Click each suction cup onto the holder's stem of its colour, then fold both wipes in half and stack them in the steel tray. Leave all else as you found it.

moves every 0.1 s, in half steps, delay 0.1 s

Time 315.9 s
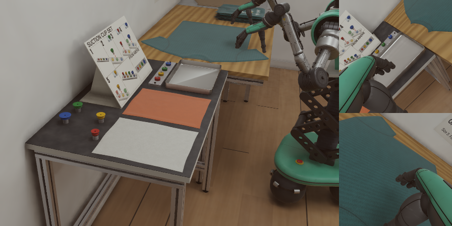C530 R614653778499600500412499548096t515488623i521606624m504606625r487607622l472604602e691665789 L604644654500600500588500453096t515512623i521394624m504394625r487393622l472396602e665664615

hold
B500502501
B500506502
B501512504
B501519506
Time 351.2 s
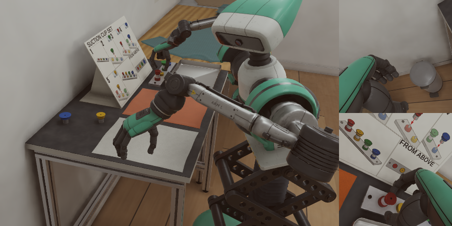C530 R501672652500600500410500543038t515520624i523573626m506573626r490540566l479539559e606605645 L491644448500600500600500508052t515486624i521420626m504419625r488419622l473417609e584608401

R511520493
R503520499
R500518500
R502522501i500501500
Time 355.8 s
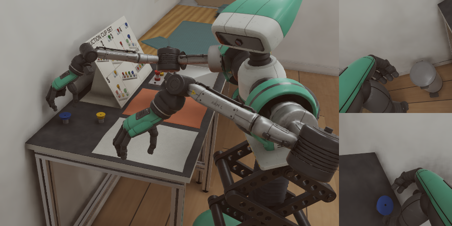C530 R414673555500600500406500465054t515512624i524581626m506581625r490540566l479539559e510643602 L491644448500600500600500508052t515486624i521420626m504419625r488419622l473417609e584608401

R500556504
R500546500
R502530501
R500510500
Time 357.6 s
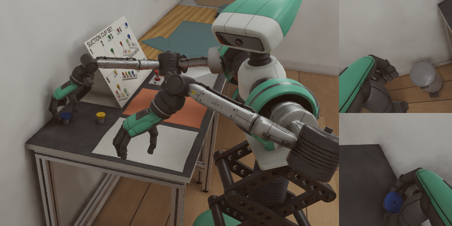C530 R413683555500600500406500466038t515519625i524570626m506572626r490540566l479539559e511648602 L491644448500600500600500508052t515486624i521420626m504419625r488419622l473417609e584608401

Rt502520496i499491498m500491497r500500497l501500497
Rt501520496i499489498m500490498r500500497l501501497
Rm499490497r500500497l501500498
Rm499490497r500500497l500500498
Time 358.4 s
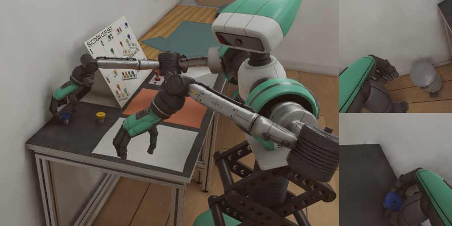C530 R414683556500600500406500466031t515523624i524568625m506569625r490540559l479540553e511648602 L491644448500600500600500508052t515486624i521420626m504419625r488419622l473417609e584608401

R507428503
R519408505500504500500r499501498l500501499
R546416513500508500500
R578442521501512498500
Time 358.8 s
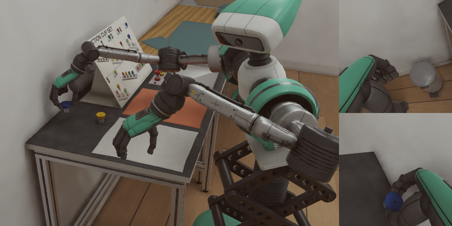C530 R416669556499600500405499468031t515523624i524568625m506569625r490541557l478541551e510644603 L491644448500600500600500508052t515486624i521420626m504419625r488419622l473417609e584608401

R602476530499516497500i499490497r500502499e544512589
R612492531499518497500
R617500531499518497500
R615500530501516496500
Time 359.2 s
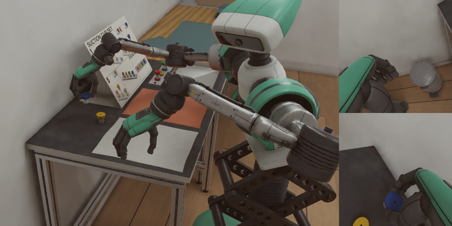C530 R433664561499600500403499477030t515523624i524568625m506569625r490543556l478541551e518645619 L491644448500600500600500508052t515486624i521420626m504419625r488419622l473417609e584608401

R615500530500516496500
R615498530500518496500
R613500534500518496500e563484564
R611500541501518496500
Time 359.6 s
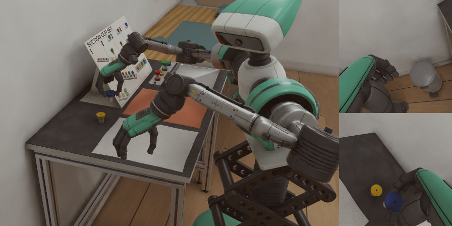C530 R459664568500600499400500490030t515523624i524568625m506569625r490543556l478541551e530646633 L491644448500600500600500508052t515486624i521420626m504419625r488419622l473417609e584608401

R601500555500518496500
R591498570500520496500
R574500588500520496500
R558500601501520496500
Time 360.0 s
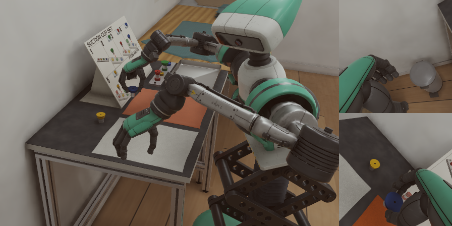C530 R478664579501600499400501503030t515523624i524568625m506569625r490543556l478541551e546640646 L491644448500600500600500508052t515486624i521420626m504419625r488419622l473417609e584608401

R542500610499518497500
R534498613499518497500
R532498614501518498500e621412503
R531498612501518498500
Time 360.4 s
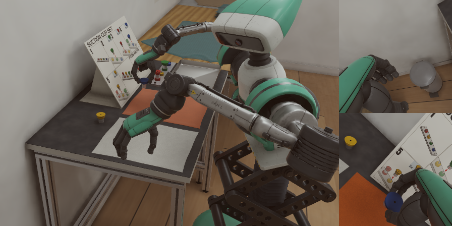C530 R486664601502600499401502516030t515523624i524568625m506569625r490543556l478541551e572622654 L491644448500600500600500508052t515486624i521420626m504419625r488419622l473417609e584608401

R530498614501518498500
R530500614501518498500
R530500614501518498500
R530500614501516498500
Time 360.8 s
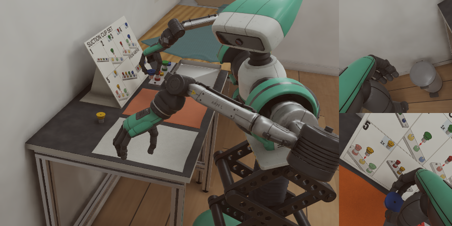C530 R493664623503600499404503528030t515523624i524568625m506569625r490543556l478541551e592609651 L491644448500600500600500508052t515486624i521420626m504419625r488419622l473417609e584608401

R530498614501518498500e553486479
R530498614500518500500
R531500612500518500500
R531500612501518498500
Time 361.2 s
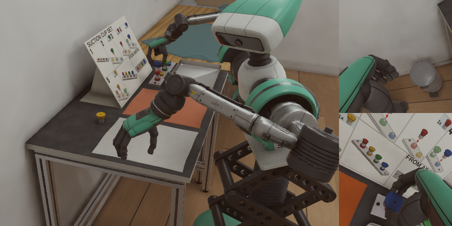C530 R498664646503600498408503539030t515523624i524568625m506569625r490543556l478541551e603605646 L491644448500600500600500508052t515486624i521420626m504419625r488419622l473417609e584608401

R531500612501518498500
R530498614503518499500
R530500614503518499500
R531500612501518498500
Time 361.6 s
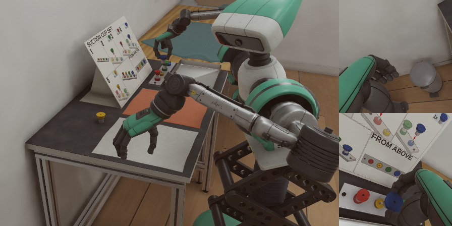C530 R505664669504600498414504551030t515523624i524568625m506569625r490543556l478541551e607604644 L491644448500600500600500508052t515486624i521420626m504419625r488419622l473417609e584608401

R529502611500518500500
R527506610500516500500
R521510598503514499500
R518512577503512499500
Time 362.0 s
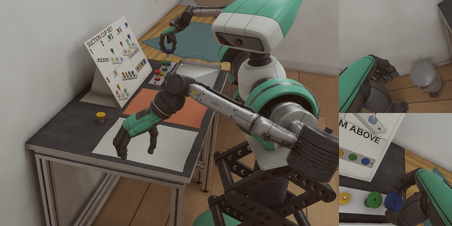C530 R510665691504600496420505560030t515523624i524568625m506569625r490543556l478541551e606606645 L491644448500600500600500508052t515486624i521420626m504419625r488419622l473417609e584608401

R510510548503508499500
R504504523
R500500504
hold
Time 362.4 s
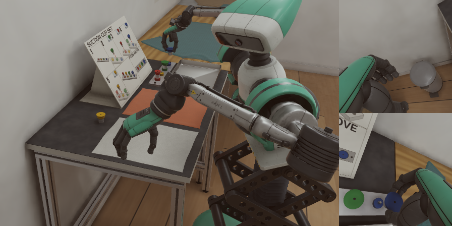C530 R512667700504600497423505564030t515523624i524568625m506569625r490543556l478541551e603607647 L491644448500600500600500508052t515486624i521420626m504419625r488419622l473417609e584608401

hold
hold
hold
R496510500
R494520500499500502500
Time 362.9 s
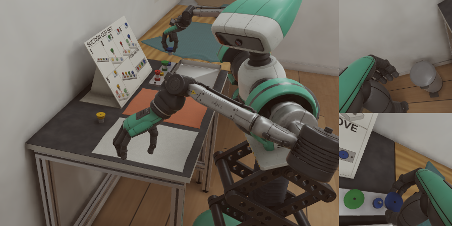C530 R512667700504600498423505564030t515523624i524568625m506569625r490543556l478541551e603607647 L491644448500600500600500508052t515486624i521420626m504419625r488419622l473417609e584608401

R491526501
R493526502e493512506
R493526502e493512506
R496526500
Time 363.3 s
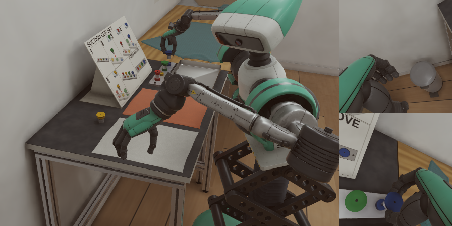C530 R510672700504600497423505564031t515523624i524568625m506569625r490543556l478541551e602609648 L491644448500600500600500508052t515486624i521420626m504419625r488419622l473417609e584608401

R498526499
R500524500
R500514500
hold
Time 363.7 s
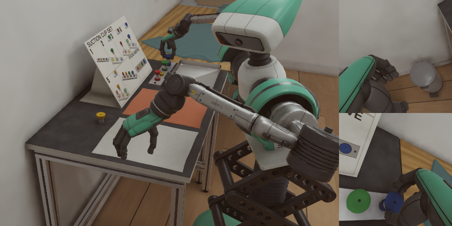C530 R510677700503600497423504564033t515521624i524568625m506570625r490543556l478541551e601610648 L491644448500600500600500508052t515486624i521420626m504419625r488419622l473417609e584608401

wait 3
Rt501516497i498492498m500493498
Rt500505499i499497499m500497499
Rt500499500i500501500m500501500
Rt500499500m500501500
Rt500499500i500502500m500501500
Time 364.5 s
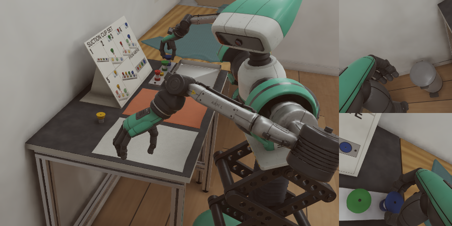C530 R510677700503600497423504564036t515520624i524570625m506571625r490543556l478541551e601610649 L491644448500600500600500508052t515486624i521420626m504419625r488419622l473417609e584608401

Rt500499500i500502500m500502500
R500500500t500495500i500507500m500506500r500499501l500499501
Rt500493500i500509500m500508500r500499502l501498503
Rr500498506l501498505
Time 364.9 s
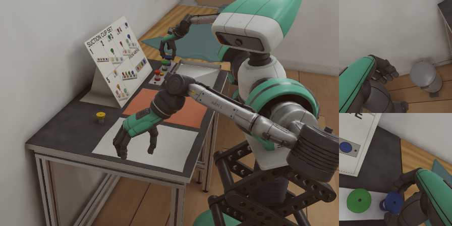C530 R510677700503600497423504564042t515517624i524573625m506575625r490543556l478541551e601610649 L491644448500600500600500508052t515486624i521420626m504419625r488419622l473417609e584608401

Rt500498500r500499504
Ri499501500r500499506
Rr500499505l500500502
R500496500r500499503
